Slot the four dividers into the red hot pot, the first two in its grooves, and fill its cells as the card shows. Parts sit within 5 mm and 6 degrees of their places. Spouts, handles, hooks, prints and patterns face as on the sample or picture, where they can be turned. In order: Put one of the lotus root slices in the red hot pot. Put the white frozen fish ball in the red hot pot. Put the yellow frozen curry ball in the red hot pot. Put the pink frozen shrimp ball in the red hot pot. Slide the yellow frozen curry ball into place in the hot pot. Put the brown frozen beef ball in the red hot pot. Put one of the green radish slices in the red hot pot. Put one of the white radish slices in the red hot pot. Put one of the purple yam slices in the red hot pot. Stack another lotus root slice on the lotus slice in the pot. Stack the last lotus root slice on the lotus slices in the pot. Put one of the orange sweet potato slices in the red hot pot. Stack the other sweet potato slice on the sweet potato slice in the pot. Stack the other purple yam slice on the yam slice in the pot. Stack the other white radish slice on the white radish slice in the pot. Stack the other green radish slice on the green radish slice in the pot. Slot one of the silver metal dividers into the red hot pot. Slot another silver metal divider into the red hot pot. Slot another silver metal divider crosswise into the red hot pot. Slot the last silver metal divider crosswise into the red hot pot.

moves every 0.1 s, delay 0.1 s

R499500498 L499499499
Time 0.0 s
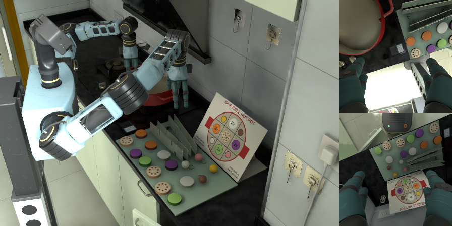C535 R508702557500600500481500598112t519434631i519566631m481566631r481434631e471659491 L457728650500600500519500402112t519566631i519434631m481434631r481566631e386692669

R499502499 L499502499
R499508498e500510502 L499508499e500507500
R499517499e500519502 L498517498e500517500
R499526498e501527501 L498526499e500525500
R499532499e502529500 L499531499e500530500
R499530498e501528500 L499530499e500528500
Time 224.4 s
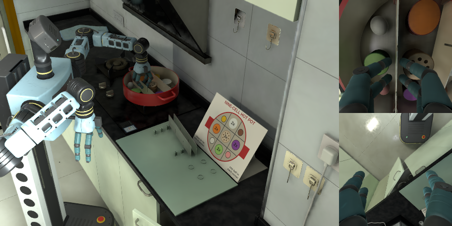C535 R433723510500600500518500598112t519434631i519566631m481566631r481434631e376700470 L466775698500600500585500552013t518515631i519486631m481486631r481515631e393719720

L499496500
Re500500499 L499491500e500504500
L500483499
L501476497
L506474489500501500500
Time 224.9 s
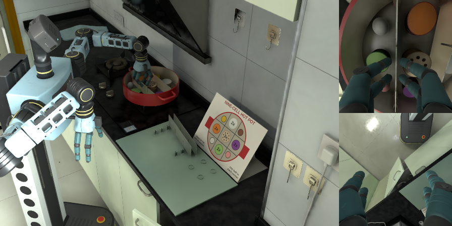C535 R433723510500600500518500598112t519434631i519566631m481566631r481434631e376700469 L466771698500600500585500552013t518515631i519486631m481486631r481515631e393720720

L513476477500502500500
L522483463500503500500
L529490451500504500500
L534495445500504500500
L535498442500504500500
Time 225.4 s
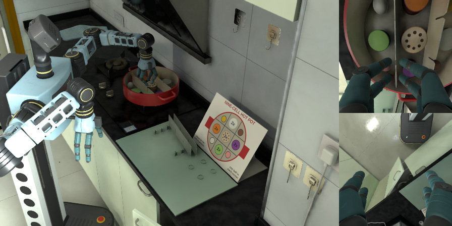C535 R433723510500600500518500598112t519434631i519566631m481566631r481434631e376700469 L475764685500600500587500549013t518515631i519486631m481486631r481515631e404719719

L535499441500504499500
L534500441499504499500
L535502441499504499500
L535503442499504499500e552496464
L535507442500504499500e549495460
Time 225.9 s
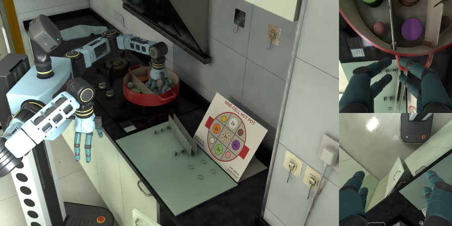C535 R433723510500600500518500598112t519434631i519566631m481566631r481434631e376700469 L490764661499600500590501544013t518515631i519486631m481486631r481515631e429717710

L535510443500504499500
L532517448500504499500
L527524456
L518527468499503499500
L510524482
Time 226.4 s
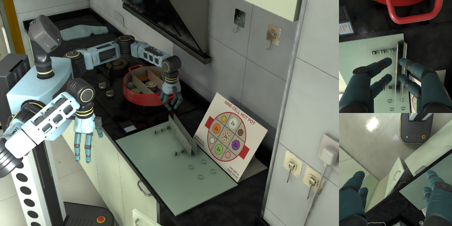C535 R433723510500600500518500598112t519434631i519566631m481566631r481434631e376700469 L504770638499600501592501539013t518515631i519486631m481486631r481515631e448717692

L504517493
hold
hold
L499501501500500499500
hold
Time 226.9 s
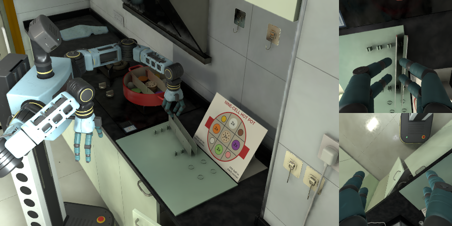C535 R432723510500600500518500598112t519434631i519566631m481566631r481434631e376700469 L506776635500600500593500538013t518515631i519486631m481486631r481515631e451720688

hold
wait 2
L500499501
L500499502
hold
hold
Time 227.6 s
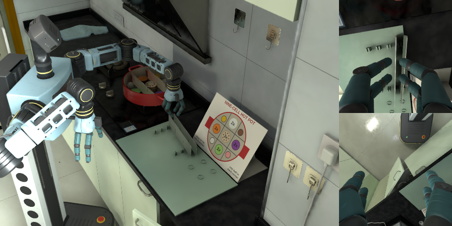C535 R433723510500600500518500598112t519434631i519566631m481566631r481434631e376700469 L506776635500600500593500538013t518515631i519486631m481486631r481515631e451720688

hold
L500502496
L502505489
L506511477500500499500
L510515468
L511517463500501498500
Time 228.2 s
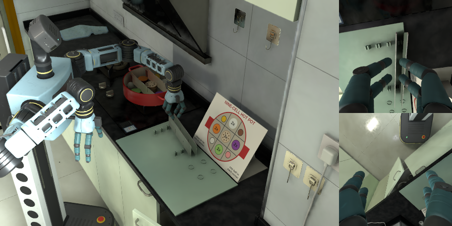C535 R432723510500600500518500598112t519434631i519566631m481566631r481434631e376700469 L507778632500600500593500538013t518515631i519486631m481486631r481515631e452720686

L511517465
L507515474
L504514485500500499500
L501512494
L499511498
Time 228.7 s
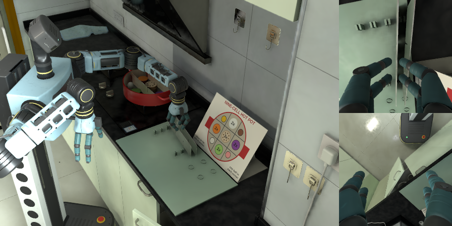C535 R433723510500600500518500598112t519434631i519566631m481566631r481434631e376700469 L512785619501600501593499537013t518515631i519486631m481486631r481515631e457724674

L498510500e500501499
L497509500t500495500i500506500m500504500r500495500
L498505500
L500502501t500495500i500506500m500504500r500495500
L502500501t500495500i500506500m500504500r500495500
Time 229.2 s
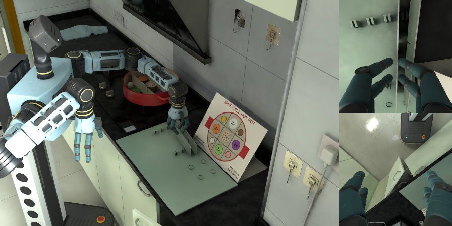C535 R433723510500600500518500598112t519434631i519566631m481566631r481434631e376700469 L511789619502600501593498537006t518511631i519489631m481488631r481512631e458725673

L502500502t500495500i500500499m500504500r500495500
Lt500497500m500504500r500495500
Lt500501500m500502501r500499500
L500500501t500491495i500518492m500514493r500487493
Lt500482489i500530483m500527483r500474483
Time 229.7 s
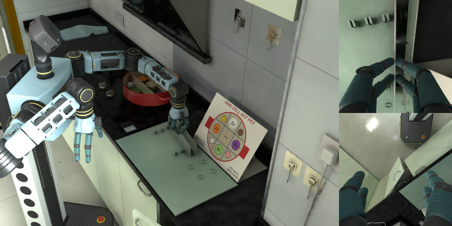C535 R433723510500600500518500598112t519434631i519566631m481566631r481434631e376700469 L512789619502600501593498537001t518507631i519490631m481491632r481507632e458725673

Lt500475484i500536474m500535473r500465473
L499498500t500476485i500535475m500533475r500466474
L499494500
L499488501
L499477501
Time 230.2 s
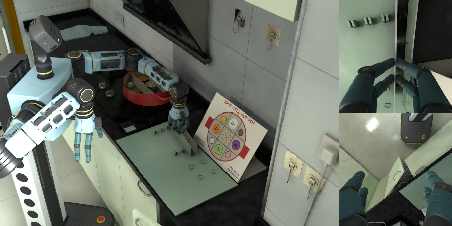C535 R433723510500600500518500598112t519434631i519566631m481566631r481434631e376700469 L513789619502600501593498537000t518505630i519494630m481494630r481505630e458725673

L498466501500499500500
L498452501500497500500
L498442502500495501500
L496435508499493501500e499474503
L492436517499491502500e496474509
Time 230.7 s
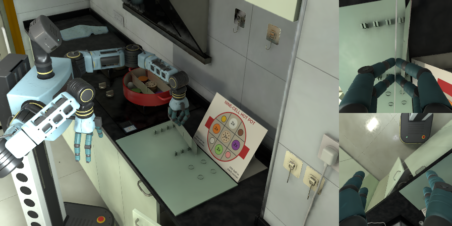C535 R433723510500600500518500598112t519434631i519566631m481566631r481434631e376700469 L512775619502600501592498540000t518505630i519494630m481494630r481505630e458719674

L486446531499490501500e490479523
L481459543500490501500e484485533
L478475551500489500500
L477487553500487501500
L477496552500484501500
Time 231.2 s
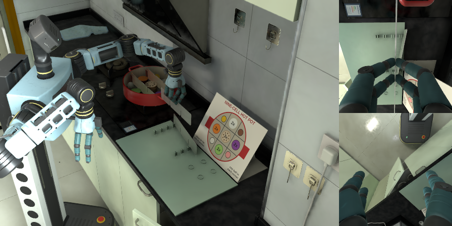C535 R433723510500600500518500598112t519434631i519566631m481566631r481434631e376700469 L507754632501600500586499552000t518505630i519494630m481494630r481505630e452711685

L478499549500480501500
L480500546500478501500
L481500543500477500500
L482500540500477500500
L483500537501477500500
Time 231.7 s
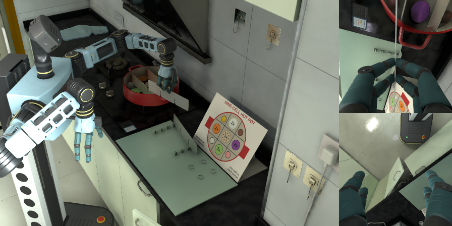C535 R433723510500600500518500598112t519434631i519566631m481566631r481434631e376700469 L498753652500600499568500573000t518505630i519494630m481494630r481505630e440713700

L483499536501477501500t500477486m500533475
L484499535500477501500
L484499534500477501500
L484499533500477500500
L485499533500477500500
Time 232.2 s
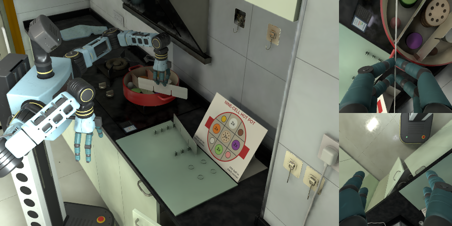C535 R433723510500600500518500598112t519434631i519566631m481566631r481434631e376700469 L492753667500600500539500592000t518506630i519494630m481494630r481505630e429715709

L485499533500477500500
L485499533500477500500
L485499533500478500500
L484499533500478500500
L484499534501477501500
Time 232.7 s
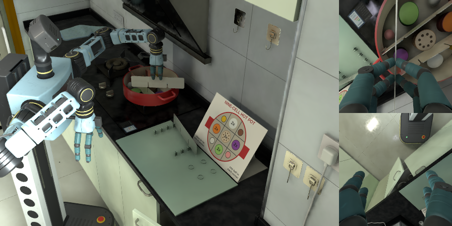C535 R433723510500600500518500598112t519434631i519566631m481566631r481434631e376700469 L485754682501600499506501600000t518506630i519494630m481494630r481505630e418717715

L483499535501477501500
L483499536501477500500
L482499538500477500500
L482499540500478500500
L482499540500479500500
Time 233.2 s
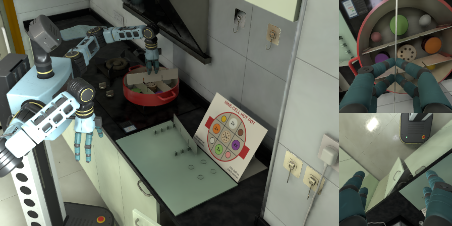C535 R433723510500600500518500598112t519434631i519566631m481566631r481434631e376700469 L479754697500600500473500596000t518506630i519494630m481494630r481505630e408718718

Re501500500 L482499538500482500500e479506503
L485498531501486500500
L489498522501490500500
L493498512
hold
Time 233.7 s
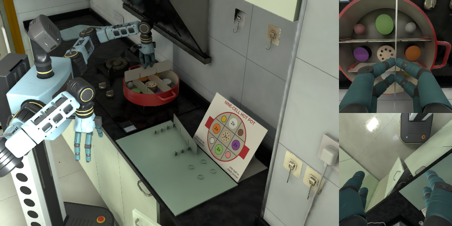C535 R433723510500600500518500598112t519434631i519566631m481566631r481434631e376700469 L472754712500600500450500586000t518506630i519494630m481494630r481505630e399720720

hold
hold
hold
Lt501478487m500533474
L499498498
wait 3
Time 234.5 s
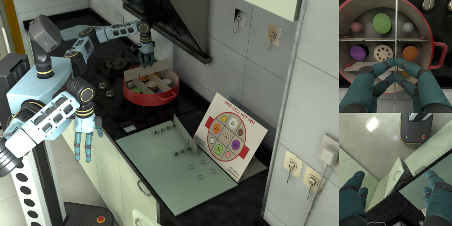C535 R433723510500600500518500598112t519434631i519566631m481566631r481434631e376700469 L472754713500600500448500585000t519506630i519494630m481494630r481505630e398720720

hold
L499501498
L499504497
L498506497
L498506498
L497505501
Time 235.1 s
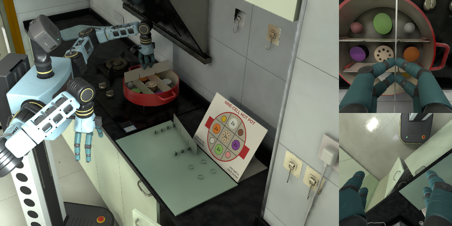C535 R433723510500600500518500598112t519434631i519566631m481566631r481434631e376700469 L472756712500600500448500585000t519506630i519494630m481494630r481505630e398720720

L497503503
L496502505
L495501505
L496502503
L497502502
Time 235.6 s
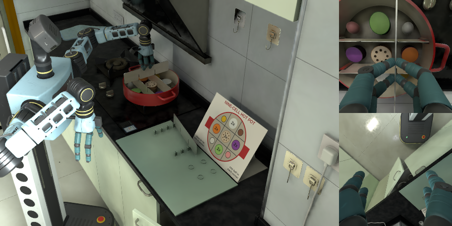C535 R433723510500600500518500598112t519434631i519566631m481566631r481434631e376700469 L471758714500600500448500585000t519506630i519494630m481494630r481505630e397720720

L498504500
L498505500
hold
hold
hold
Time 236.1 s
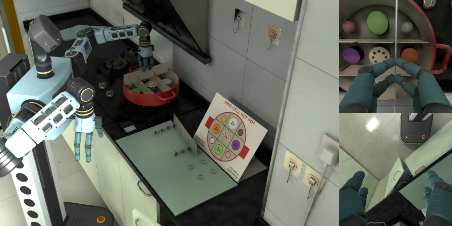C535 R433723510500600500518500598112t519434631i519566631m481566631r481434631e376700469 L470760715500600500448500585000t519506630i519494630m481494630r481505630e396720720

L499498499
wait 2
L499504499
L499510499
L498518499
L499522499
L498525500
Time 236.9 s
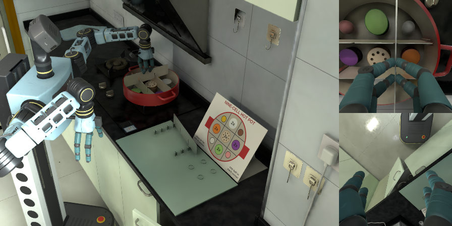C535 R433723510500600500518500598112t519434631i519566631m481566631r481434631e376700469 L470765714500600500448500585000t519506630i519494630m481494630r481505630e395721720

L499523500
L499518499
L499511499
L498505499
Lt499478487i500535474
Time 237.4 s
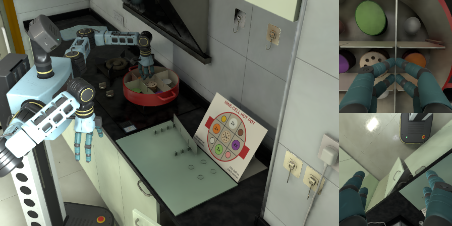C535 R433723510500600500518500598112t519434631i519566631m481566631r481434631e376700469 L471773715500600500448500585000t519506630i519494630m481494630r481505630e394721720

hold
hold
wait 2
L499500500t500489495i500519489m500519489r500481489
Lt500499500i500499500m500501500r500501500
Lt500502500i500498500m500498500r500502500
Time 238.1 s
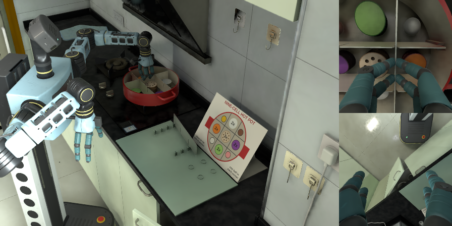C535 R433723510500600500518500598112t519434631i519566631m481566631r481434631e376700469 L470774714500600500448500585000t518506630i519494630m481494630r481506630e394721720

Lt500504500i500496500m500496500r500504500
Lt500506500i500494500m500494500r500507500
Lt500507500i500494500m500493500r500507500
L499499499t500504500m500496500r500505500
hold
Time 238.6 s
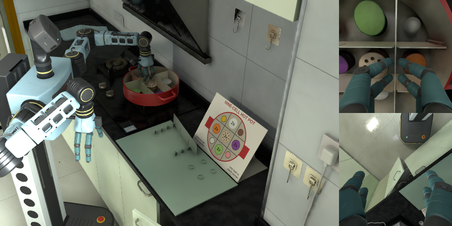C535 R433723510500600500518500598112t519434631i519566631m481566631r481434631e376700469 L470774715500600500448500585011t518514631i519487631m481486631r481513631e394721720

hold
Lt501500500
L499495500
L499490500
L499484500
L499481499500501500500
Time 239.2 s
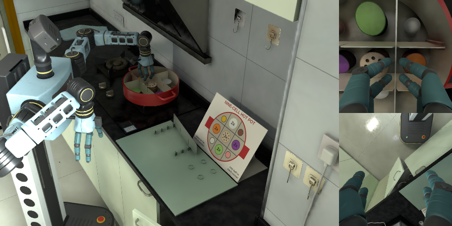C535 R433723510500600500518500598112t519434631i519566631m481566631r481434631e376700469 L470772714500600500448500585013t519514631i519485631m481485631r481515631e394720720

L501481497500504500500
L503483493500509500500
L508487483500514500500
L514489471500518500500
L518492464500519500500
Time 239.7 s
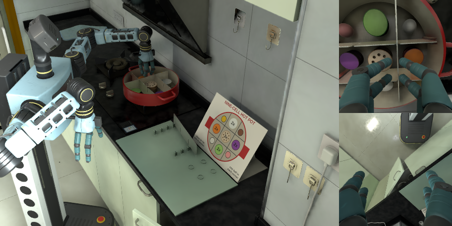C535 R433723510500600500518500598112t519434631i519566631m481566631r481434631e376700469 L471766713500600500453500588013t519514631i519485631m481485631r481515631e396720720

L519495463500517500500
L516497467500515500500
L513499472499513500500
L512499473499515500500
L514499471499517500500
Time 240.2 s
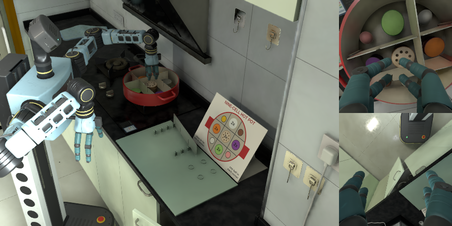C535 R433723510500600500518500598112t519434631i519566631m481566631r481434631e376700469 L479763699500600501477499597013t519514631i519485631m481485631r481515631e406719719

L517499467500521500500
L518500464500523500500
L518500463500524499500
L518499464500523499500
L516499468500521499500e526495487
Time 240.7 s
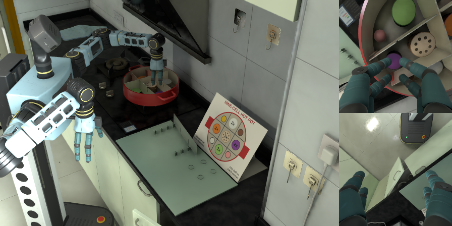C535 R433723510500600500518500598112t519434631i519566631m481566631r481434631e376700469 L487764685499600500509500600013t519514631i519485631m481485631r481515631e417718715

L514499472499519500500e522494488
L513499473499517500500
L514499471500517500500
L516500467500518499500
L519501463500521499500
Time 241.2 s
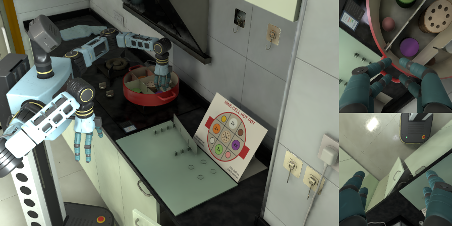C535 R433723510500600500518500598112t519434631i519566631m481566631r481434631e376700469 L494763672499600500536500593013t519514631i519485631m481485631r481515631e428716710

L519502462500523499500
L520502462500524500500
L518503463500523500500
L518504465499523499500
L516505468499522499500
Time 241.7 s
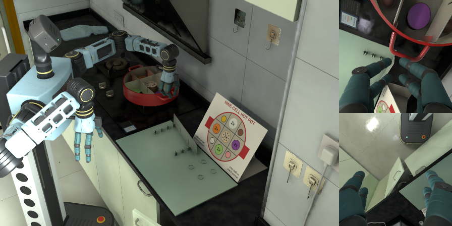C535 R433723510500600500518500598112t519434631i519566631m481566631r481434631e376700469 L502764656499600500565500576013t519514631i519485631m481485631r481515631e440715700

L513506473500520499500
L511506476500518499500
L511508478500515499500
L511512478500514500500
L511518478500515500500e513502479
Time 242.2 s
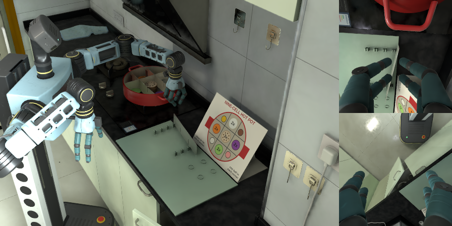C535 R433723510500600500518500598112t519434631i519566631m481566631r481434631e376700469 L509767644500600500584500555013t519514631i519485631m481485631r481515631e448716691

Re499497501 L509521482500514500500
L505519488499512499500
L501514494499507499500
L499507499
hold
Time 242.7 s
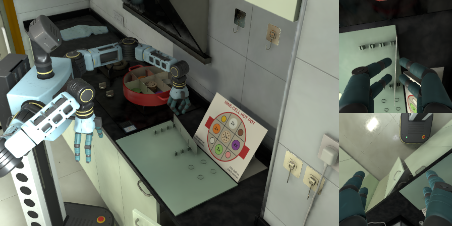C535 R433723510500600500518500598112t519434631i519566631m481566631r481434631e376700470 L512775637500600500592500538013t519514631i519485631m481485631r481515631e452718685

hold
hold
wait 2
L499500502
hold
hold
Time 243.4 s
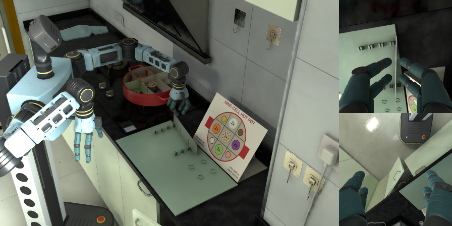C535 R433723510500600500518500598112t519434631i519566631m481566631r481434631e376700470 L512776637500600500593500538013t519514631i519485631m481485631r481515631e452718685

hold
L501502496
L503505490
L507510479
L511515470501501500500
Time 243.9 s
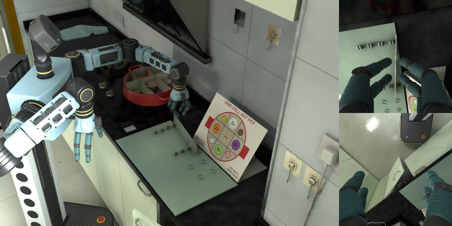C535 R432723510500600500518500598112t519434631i519566631m481566631r481434631e376700470 L513777635500600500593500538013t519514631i519485631m481485631r481515631e453718684

L513519465
L513521465
L509521474
L505521485
L501519494
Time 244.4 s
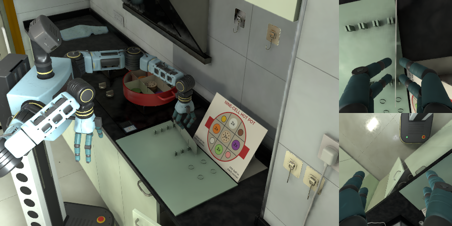C535 R433723510500600500518500598112t519434631i519566631m481566631r481434631e376700470 L519785622499600501593500537013t519514631i519485631m481485631r481515631e459722670

L500516499
L499510500
hold
hold
Lt500496500i500504500m500504500r500496500
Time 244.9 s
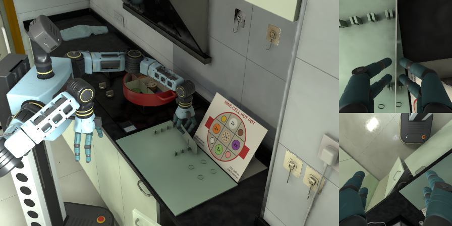C535 R433723510500600500518500598112t519434631i519566631m481566631r481434631e376700470 L519790621500600501593500537013t519514631i519485631m481485631r481515631e459725668

hold
Lt500496500m500504500r500496500
Lt500496500i500504500m500504500r500496500
Lt500496500i500504500m500504500r500496500
Lt500496500m500504500r500496500
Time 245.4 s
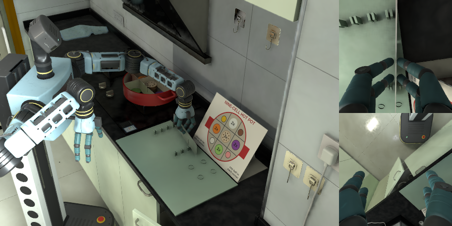C535 R433723510500600500518500598112t519434631i519566631m481566631r481434631e376700470 L519790621500600500593500537004t519509631i519489631m481490631r481511631e459725668

Lt500496500i500504500m500504500r500496500
Lt500499500i500501500m500501500r500499500
Lt500491495i500515493m500515492r500486493
Lt500482489i500528483m500528482r500473483
Lt500477484i500534474m500535474r500466474
L499499501r500468476
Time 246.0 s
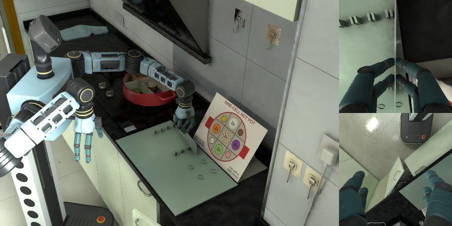C535 R433723510500600500518500598112t519434631i519566631m481566631r481434631e376700470 L519791621500600500593500537000t519506630i519493631m481493630r481506630e459725668

Lt500478486i500533475m500533475
hold
L499498501
L499494500
L499487500
L499475500
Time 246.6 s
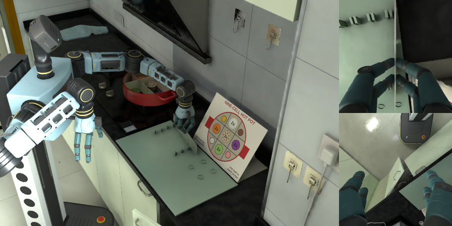C535 R433723510500600500518500598112t519434631i519566631m481566631r481434631e376700470 L519790621500600500593500537000t519505629i519494630m481494630r481505630e459725668

L498463501500499500500
Re500499500 L498448502500497500500e500477502
L497438503500494500500e499472502
L494433510500492500500e497470507
L490436520500490500500
